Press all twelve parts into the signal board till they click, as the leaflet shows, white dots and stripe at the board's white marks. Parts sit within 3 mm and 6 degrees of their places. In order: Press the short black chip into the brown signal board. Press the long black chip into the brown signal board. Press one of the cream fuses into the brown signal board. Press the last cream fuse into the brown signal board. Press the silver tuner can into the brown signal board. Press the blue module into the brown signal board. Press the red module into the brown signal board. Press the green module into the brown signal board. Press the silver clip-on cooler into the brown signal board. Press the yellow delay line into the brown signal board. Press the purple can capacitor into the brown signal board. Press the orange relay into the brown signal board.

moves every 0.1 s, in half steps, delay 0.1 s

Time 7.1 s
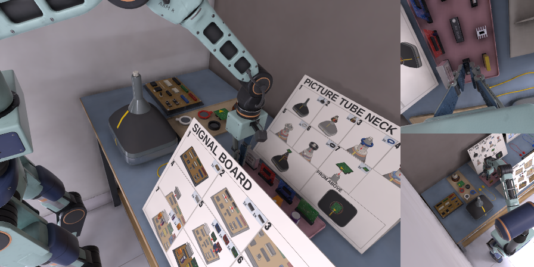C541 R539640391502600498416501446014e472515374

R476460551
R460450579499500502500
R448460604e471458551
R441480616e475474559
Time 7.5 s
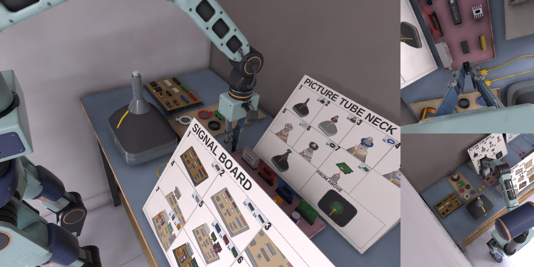C541 R532631406502600498416501446014e467506382

R438494624e475484570
R438498624500502500500e475490570
R438500624
R439500620
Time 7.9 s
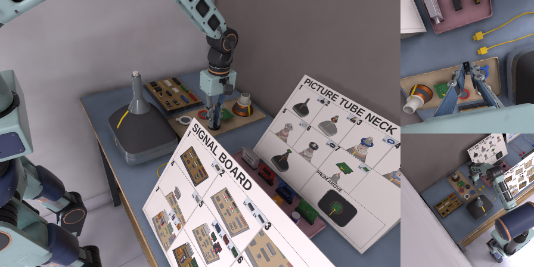C541 R518630433502600498415501447014e461504397

R439500622501500503500
R437500626
R439500622
R439500620
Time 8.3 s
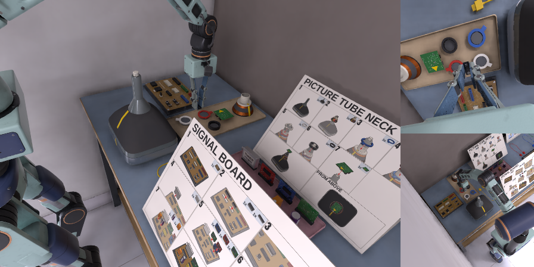C541 R505630460501600498415500447014e454507413

R436500623503502499500e468528565
R439502622e469534561
R442508619
R445514612
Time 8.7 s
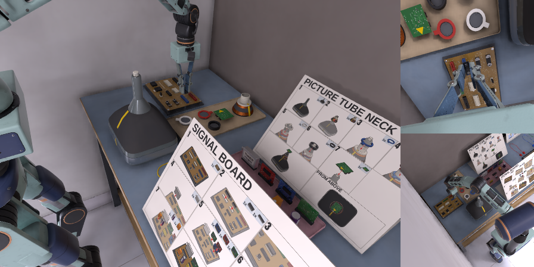C541 R492631487502600499415501448014e447515427

R457528586
R469534561502500501500
R486530531
R496518511
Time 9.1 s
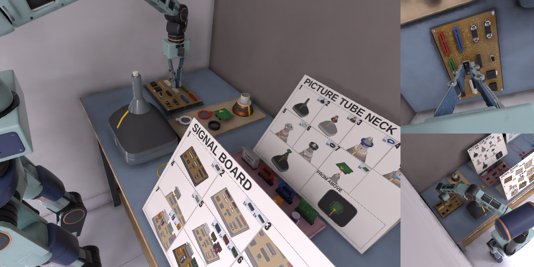C541 R485637501502600499415501448014e443526436

R499508502
hold
hold
R500502500500502500500
R499504502
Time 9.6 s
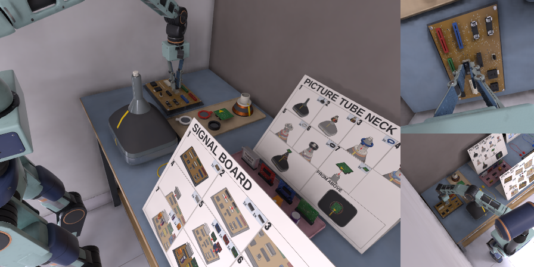C541 R485638501502600499415501448014e443527436

R499506502
R499508502
R500508500
R500508500
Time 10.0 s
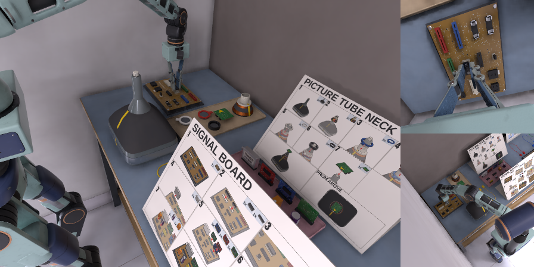C541 R484639502501600499414501449014e443528436

R500508500
R500508500
R500506500
R500506500
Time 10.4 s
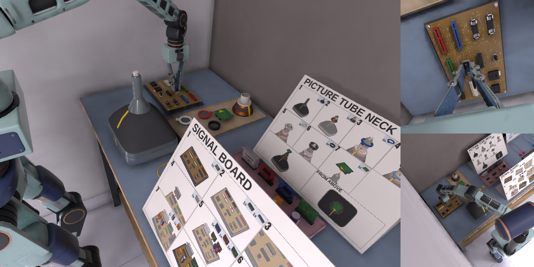C541 R484641501501600499414501449014e443529436

R500508500
R500510500
hold
hold
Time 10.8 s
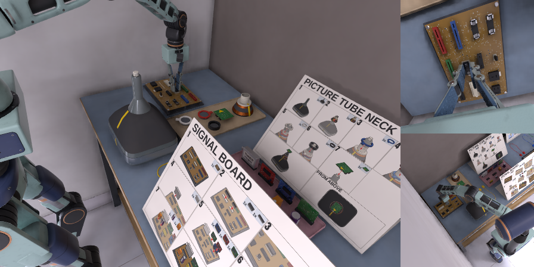C541 R484641501502600499414501449014e442529437

R500504500
R500500500
R500498500
hold
hold
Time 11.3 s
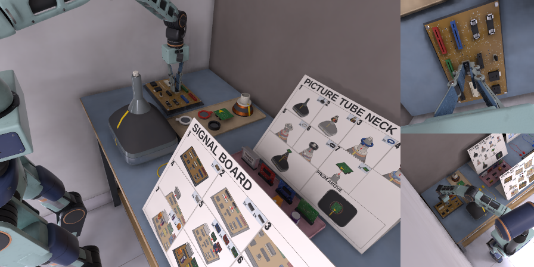C541 R484641501502600499414501449014e442529437

R502498501500500500514
R502498501500500500507
hold
hold
R499496497
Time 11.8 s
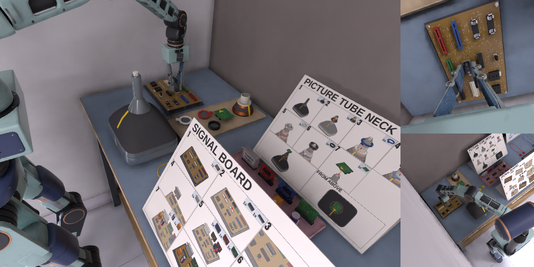C541 R485641502502600499414501449021e442529437

R499486497
R509468484
R520448461
R535444432498500499503
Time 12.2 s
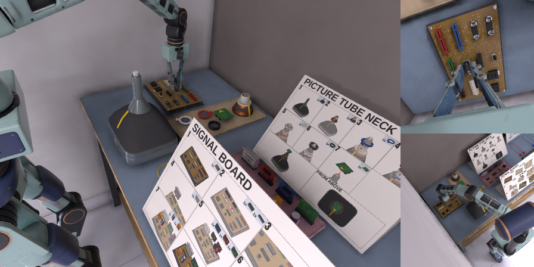C541 R486636499502600499414501449021e443521434

R548460405496498499500
R560480388496498499496e535448439
R562494381496500499500e538460436
R563500379496500499500
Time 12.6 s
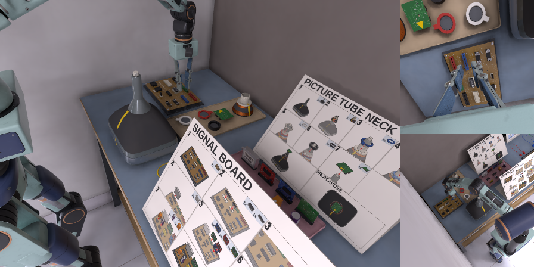C541 R497629477503600498415502448020e450509421

R562500381496498499500
R563500379494498498500
R563500379
R564500377494500498500
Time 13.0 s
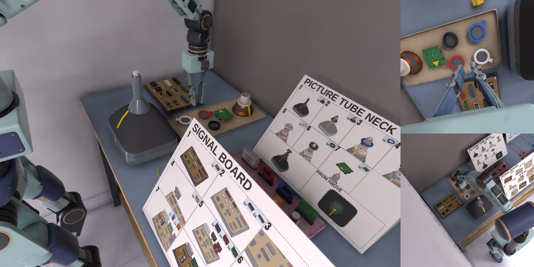C541 R512629447505600495415501447020e456504408

R562500381e528496440
R563500379496500499500e530500436
R565500375496500499500e530504436
R563500381494498498500e525508441
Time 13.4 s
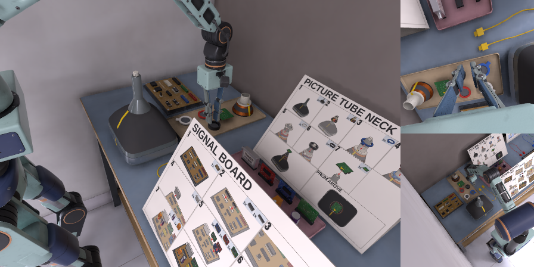C541 R524629424506600492415501447020e462503394

R563502379
R565502380497500497500
R567504376497500497500
R562514381495498496500
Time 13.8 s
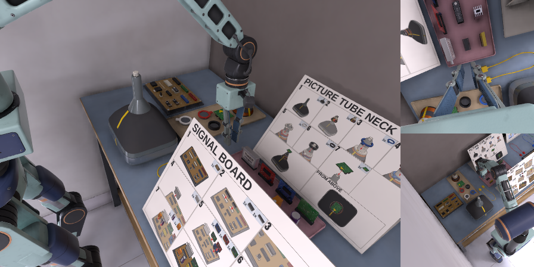C541 R538629398507599490415500447020e468507381

R559532384
R552544402497500497500
R540552426
R523546458
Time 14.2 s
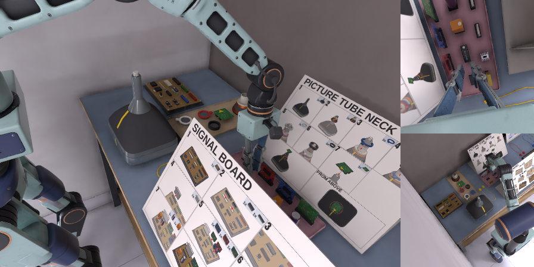C541 R550636374508599487416500446020e473519372

R510530480
R503512497
R499504502498500499500
hold
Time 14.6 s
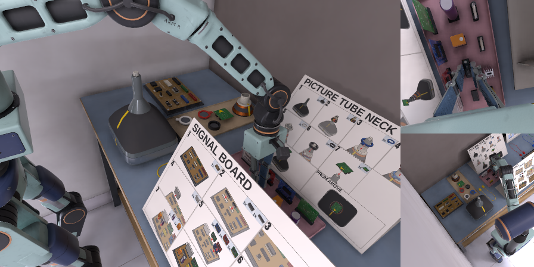C541 R552642370509599487416500446020e475523371

hold
hold
R502502501
R502508501
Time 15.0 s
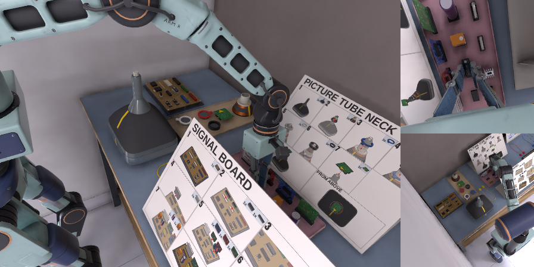C541 R552642370509599486416500446020e475523371

R502512501
R500512500
R500508500
R500506500
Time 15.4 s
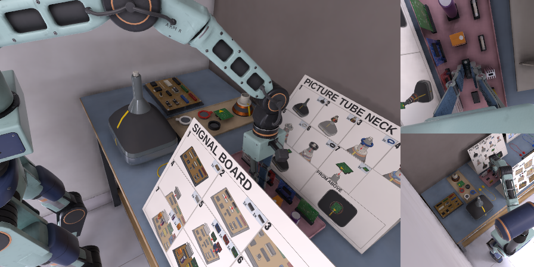C541 R552644371509599486416500446020e475525371

hold
hold
R500500500500500500488
hold
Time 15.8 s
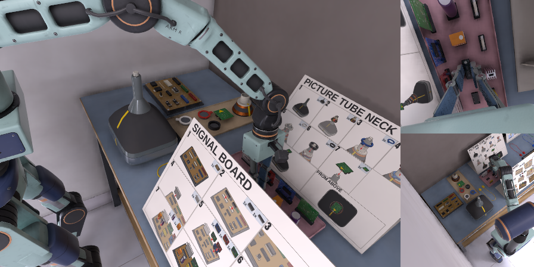C541 R552645371509599486416500446017e475525371

hold
hold
hold
R500496500
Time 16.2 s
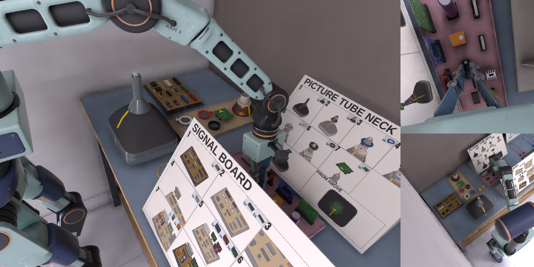C541 R552645371509599486416500446014e475525371

R500492500
R500492500e500496489
R500490500e499494491
R500484500
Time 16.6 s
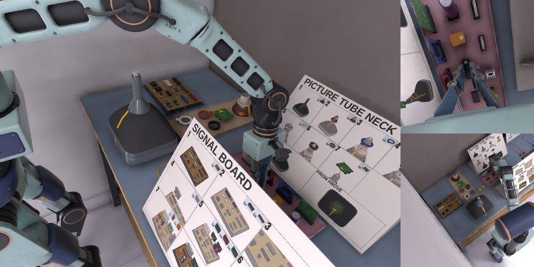C541 R552643371509599486416500446014e475524370

R500478500
R500484500
hold
hold
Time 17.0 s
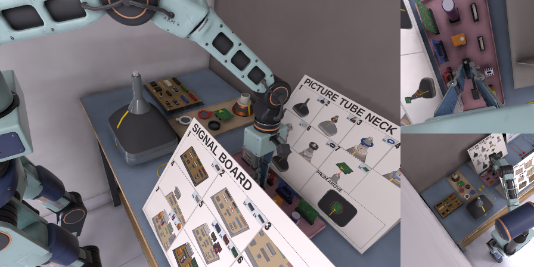C541 R552640371509599486416500446014e474522370

R497492507500496500500
R490478520499488502500
R474458548500472504500
R459448576501454509500
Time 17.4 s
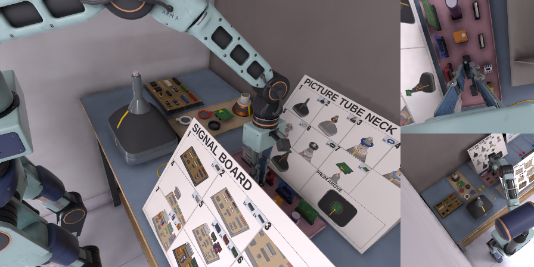C541 R550635376509599488422499437014e473516371

R446458599500440511500
R438476613500432511500
R438492619500430511500
R437498621502428512500e489486528
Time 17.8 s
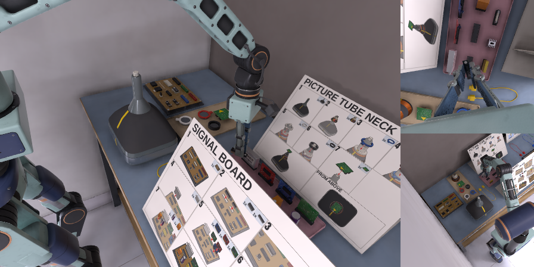C541 R537629399507599491461494408014e468507378

R435500620503428510500e492492525
R436500619503428508500e493496527
R436500619504428506500e494502532
R434500622506426507500
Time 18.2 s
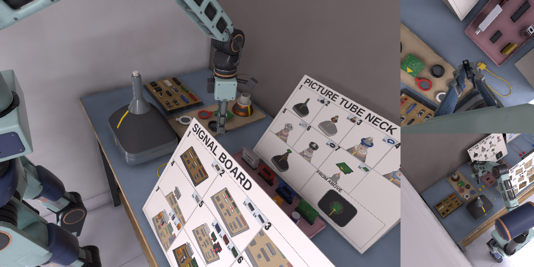C541 R523629426504600495516495401014e466506385

R436500617504428506500
R437500621504426506500
R437500621507426505500
R435500620507428503500
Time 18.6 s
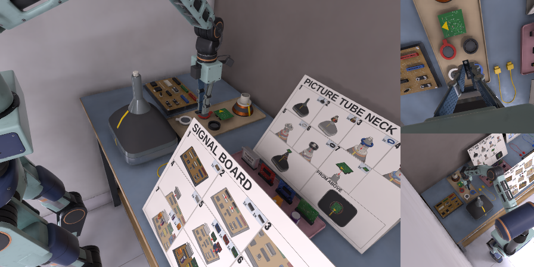C541 R509630452501600500566499425014e465509394

R436498619508428501500e498528544
R438500619508428501500e496536548
R438500618508428501500e492540553
R436500619509428499500e487542559
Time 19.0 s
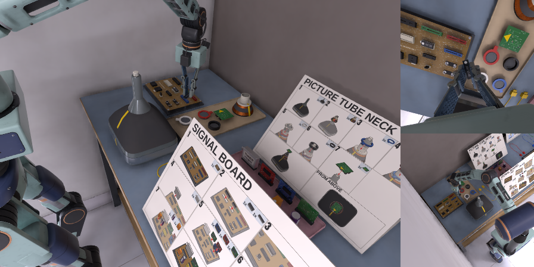C541 R495630478498600504596503471014e464517406

R438500618510430497500e481544564
R437502621510428497500e475552570
R438510618510430497500e469562572
R443522606510436496500
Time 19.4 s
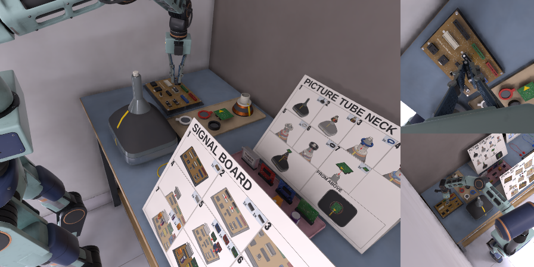C541 R482630504495600508597503524014e458528421

R453536585510448497500
R470540559508464497500
R488532530505482498500
R497518512503494499500
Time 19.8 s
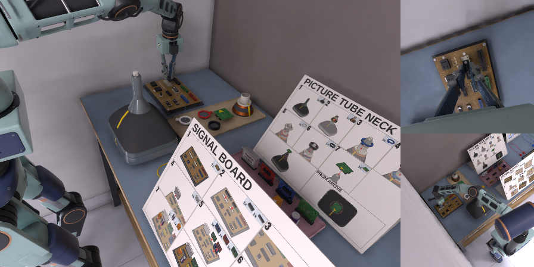C541 R474638518494599511586500551014e451540431

R499508502
hold
hold
hold
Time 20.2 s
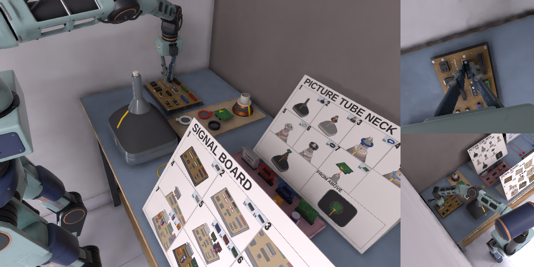C541 R474639518494599511586499551014e451541431

R500502500
R499504497
R497506497500498500500
R498504499
R500506500
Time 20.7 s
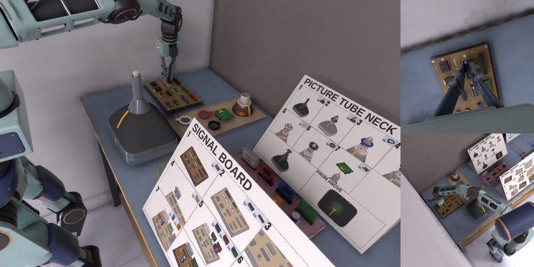C541 R474640517494599511585499552014e451541431

R500508500
R500508500
R500506500
R500508500
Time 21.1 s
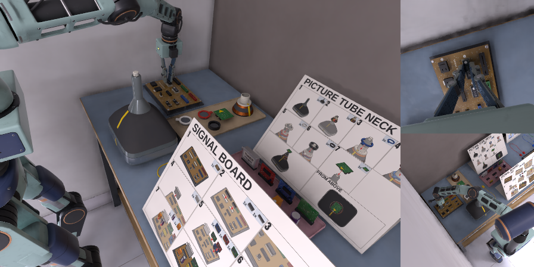C541 R474641517494599511585499552014e451542431

R500512500
R500514500
R500518500
hold
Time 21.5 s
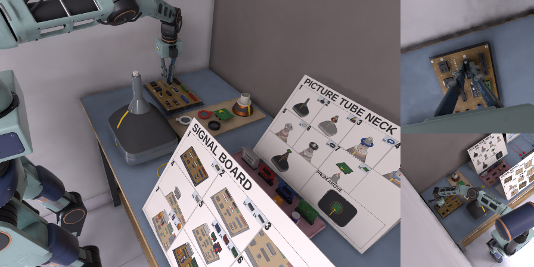C541 R474641517495599511585499552014e450543432

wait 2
R500514500
R500516500
R500520500
R501522498
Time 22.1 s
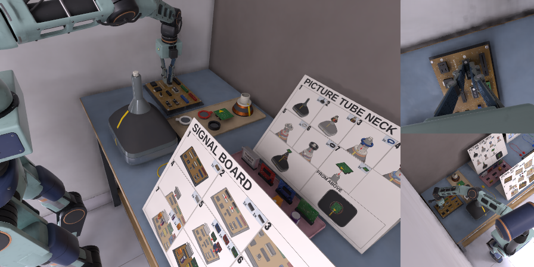C541 R474641517494599511585499552014e450543432

hold
hold
R500510500
R500502500500500500514
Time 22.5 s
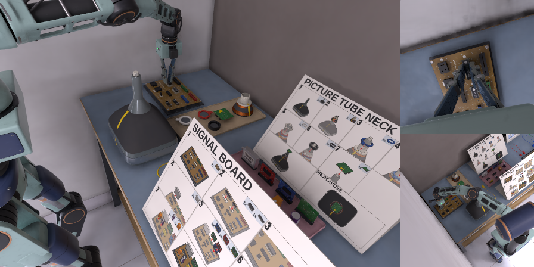C541 R474641517494599511585499552014e451543432

R501500498500500500507
hold
hold
hold
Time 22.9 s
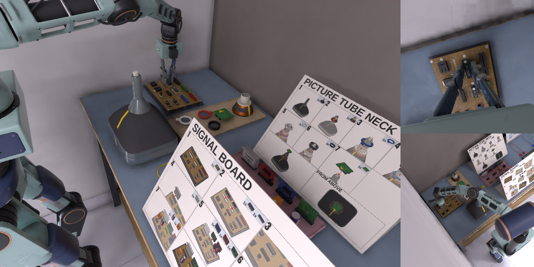C541 R474641517494599511585499552021e451542431

R499498502
R499496502500500500486
hold
hold
hold
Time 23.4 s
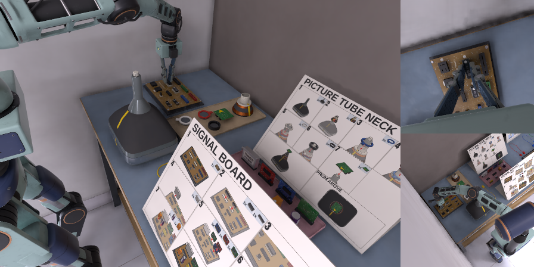C541 R474641517494599511585499552015e451542431

hold
R500504500
R500506500
R500508500
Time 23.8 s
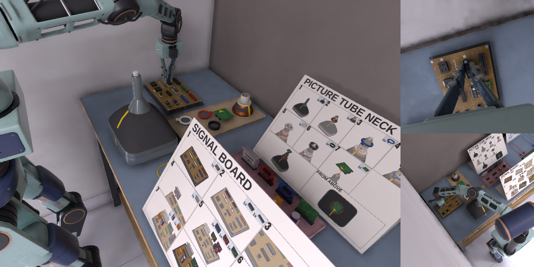C541 R474641517494599511585499552014e451542431

R500510500
R500510500
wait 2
R500504500
R500500500
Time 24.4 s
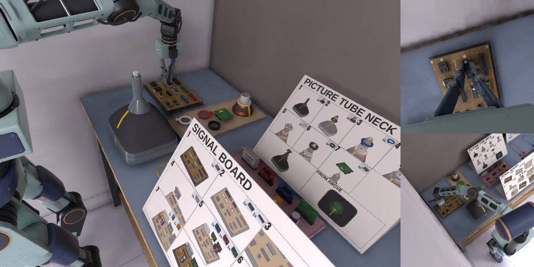C541 R474641517495599511585499552014e451542431

R500498500
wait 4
R500496500
hold
hold
R500496500500500500514
